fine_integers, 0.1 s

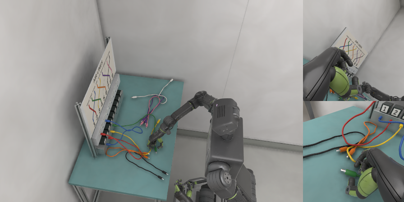R 422 -122 8, -13 45 -89, 96 28 0, 17, tips 17 25 107, 17 69 108, 6 44 74, -10 41 66, -21 39 60. L 209 181 249, 8 -99 9, -87 -11 -49, 17, tips 17 -25 106, 17 -69 108, 6 -44 75, -10 -40 66, -21 -39 59. Base. Camera 239 876 1746, 13 -63 -77, -98 -18 -2
42177,-12215,821,-16394,-21799,-4036,1680,1682,2469,10659,1713,6921,10813,637,4377,7382,-972,4056,6640,-2107,3868,5994,20874,18055,24946,9449,-14750,16867,1684,1669,-2453,10600,1696,-6897,10780,638,-4377,7451,-977,-4006,6583,-2139,-3910,5934,0,0,0

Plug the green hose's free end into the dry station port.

42276,-12238,204,-16403,-21780,-4048,1706,1681,2462,10660,1710,6969,10837,638,4374,7308,-976,4058,6580,-2129,3915,5969,20896,18058,24942,9446,-14738,16872,1701,1664,-2436,10606,1661,-6901,10780,636,-4386,7480,-979,-4011,6587,-2089,-3897,5870,-1,-1,0
